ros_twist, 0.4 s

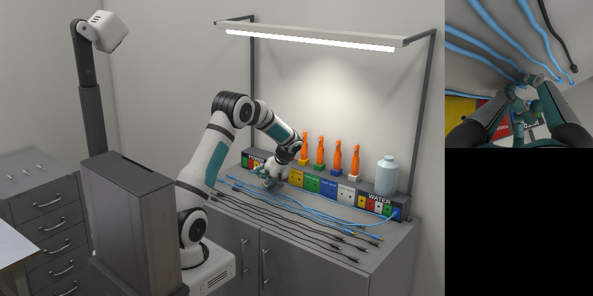R 650 184 21, 5 45 -89, 11 88 46, 39, tips 0 28 100, 14 -4 146, 16 22 108, -16 22 108, -14 -4 147. Base. Camera -586 -856 875, 63 67 -39, 72 -70 -3

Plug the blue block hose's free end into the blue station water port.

twist: {linear: {x: 0.000, y: -0.001, z: -0.021}, angular: {x: 0.00, y: 0.00, z: 0.00}}
gripper: {position: 0.039}
thumb: {thumb_x: 0.000, thumb_y: 0.000, thumb_z: 0.000}
index: {index_x: 0.002, index_y: -0.010, index_z: 0.005}
middle: {middle_x: 0.000, middle_y: 0.000, middle_z: 0.000}
ring: {ring_x: 0.000, ring_y: 0.000, ring_z: 0.000}
little: {little_x: -0.002, little_y: -0.011, little_z: 0.004}
cmd_vel: {linear: {x: 0.000, y: 0.000}, angular: {z: 0.000}}
